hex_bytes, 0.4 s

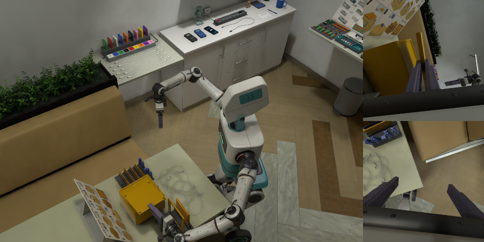R -114 1619 1562, 0 100 0, -13 0 99, 128. L -140 1690 958, -64 7 76, 5 -99 14, 10. Base. Camera 1906, 1 72 69, 100 -2 0

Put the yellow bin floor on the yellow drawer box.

80080080080080080000075D7A28EF79776A6BAFFF800800800
